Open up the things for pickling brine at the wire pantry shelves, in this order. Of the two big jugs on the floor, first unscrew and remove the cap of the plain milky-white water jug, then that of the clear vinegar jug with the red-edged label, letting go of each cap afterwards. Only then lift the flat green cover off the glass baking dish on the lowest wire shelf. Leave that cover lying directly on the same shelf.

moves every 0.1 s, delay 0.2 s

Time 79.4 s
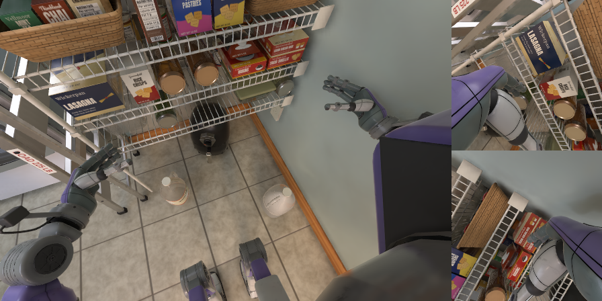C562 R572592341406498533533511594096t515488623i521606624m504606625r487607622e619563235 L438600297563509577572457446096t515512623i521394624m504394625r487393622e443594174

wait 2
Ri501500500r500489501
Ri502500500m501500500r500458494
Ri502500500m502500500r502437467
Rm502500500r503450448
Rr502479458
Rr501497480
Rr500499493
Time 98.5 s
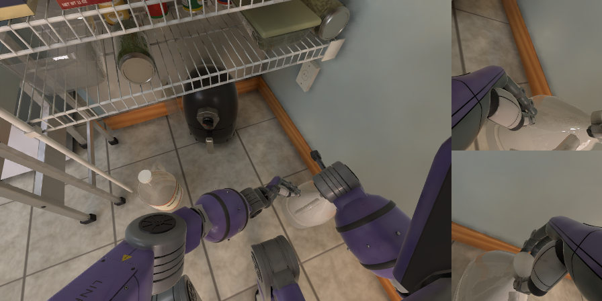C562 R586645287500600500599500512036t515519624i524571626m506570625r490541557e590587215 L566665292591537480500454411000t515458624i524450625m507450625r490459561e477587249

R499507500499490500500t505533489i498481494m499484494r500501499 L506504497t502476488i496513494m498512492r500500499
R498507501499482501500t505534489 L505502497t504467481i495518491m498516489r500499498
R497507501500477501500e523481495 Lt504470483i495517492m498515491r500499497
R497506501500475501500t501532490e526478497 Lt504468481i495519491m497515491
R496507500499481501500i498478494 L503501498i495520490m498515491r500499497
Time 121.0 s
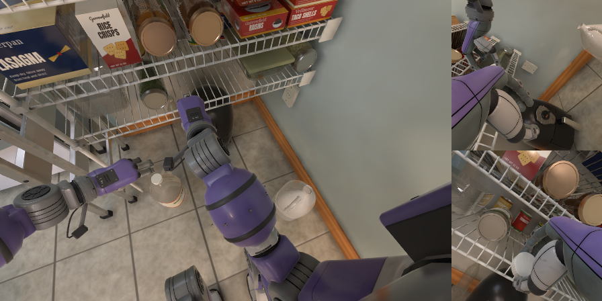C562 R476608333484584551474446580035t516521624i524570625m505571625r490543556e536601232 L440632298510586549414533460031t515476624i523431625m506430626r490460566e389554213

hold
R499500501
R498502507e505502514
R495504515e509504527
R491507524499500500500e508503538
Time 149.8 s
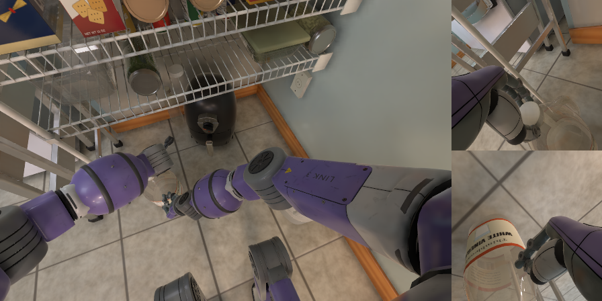C562 R445682295433538564489580441000t514551618i525545624m503547624r490542558e526587279 L432659307500600501600500494035t517478624i525428625m506428625r490457556e423576249

Rt498491503m501502501r500500501
Rt497492502r500499503
Ri502504501 Lt500485496i498509498m500507498
Rt497492502 Lt500497500i500502500m500501500
Rt496492502i502505501r500500501 Lt500501500i500499500m500499500
Ri503505502m500503501 Lt500501500i500499500m500499500
Rt496492502i503506502 Lt500502500i500499500m500499500
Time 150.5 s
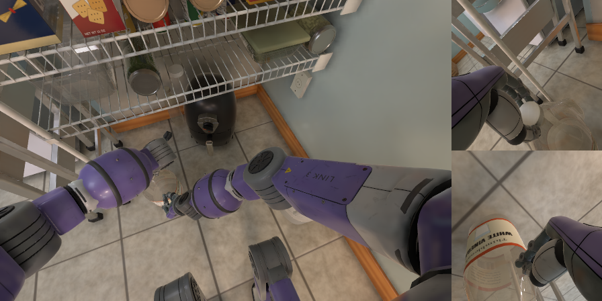C562 R445682295433538564489580441000t515548618i525547625m505547624r490542560e526587279 L432659307500600500600500499038t517480624i526426625m506426625r490457556e424576250

Rt495492502 Lt500503500i500498500m500498500
Lt499508500i499493500m500493500r500501503
Li498492500m500492500r500501505
Lt499505500m500496500r500501505
Ri503506502 L500500500t499502500i499500500r500501506
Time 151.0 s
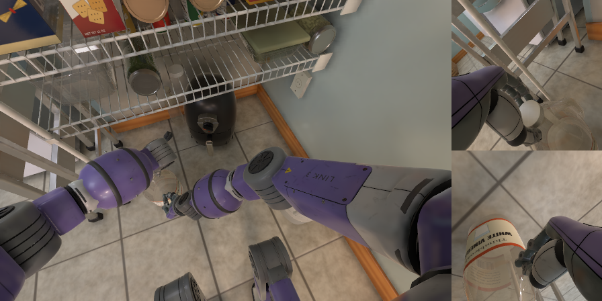C562 R445682294433538564489580441000t515547617i526547625m505547624r490542560e526587279 L433659307500600500600500498052t516486624i525419626m506419626r490458558e424576250

L499500500500508500500t499500500r500501505
L498499502500527500500r500501504e480491491
L498499502500543500500
L499500501500549500500e466482484
L500500500500549500500
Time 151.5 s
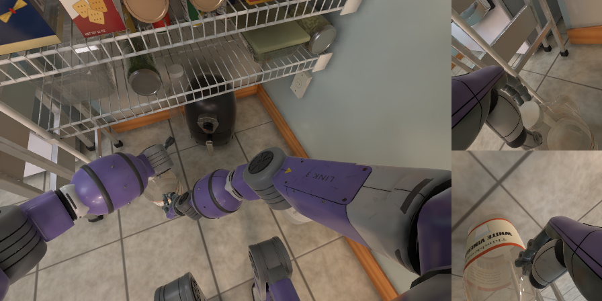C562 R445682295433538564489580441000t515547617i526548625m505547624r490542560e526587279 L432659308500600500593500463054t515488624i524419626m506419626r490459565e417573246

L499500500500549500500e471479485
L499500500500549499500
L500500500500548499500e479477492
L500500499500549499500
L499500500500550500500
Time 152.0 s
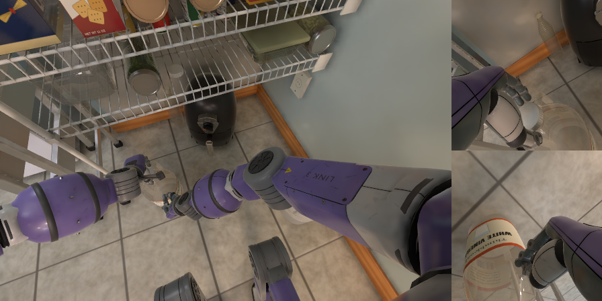C562 R445682294433538564489580441000t515547617i526548625m505547624r490542560e526587279 L433659307499600500516500401054t515488624i524419626m506419626r490459566e402562240

L499500501500550500500
L500499501500549499500
L499499501499549499500
L499499501499549500500e518496527
L499499501499541500500
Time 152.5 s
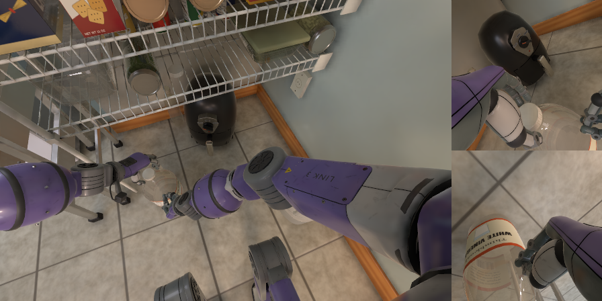C562 R445682294433538564489580441000t515547617i526548625m505547624r490542560e526587279 L433659307500600500437500423054t515488624i524419626m506419626r490459566e403551249

L498500499499523500500
hold
L500500501
hold
Lt500495500i500504500m500505500
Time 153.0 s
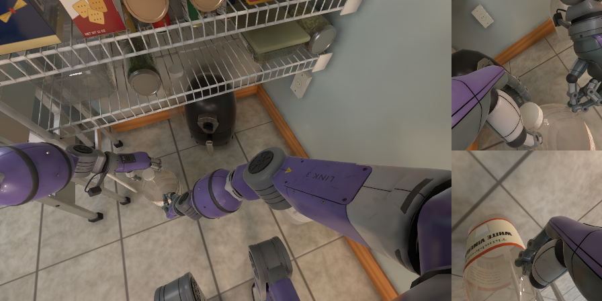C562 R445682294433538564489580441000t515547617i526548625m505547624r490542560e526587279 L432659307500600500412500452054t515488624i524419626m506419626r490459566e407553254

Li500505500
Lt500495500i500505500m500505500
Lt500496500i500505500m500505500
Rm500503502 Lt500496500i500505500m500505500
Lt499496500i500506500m500505500
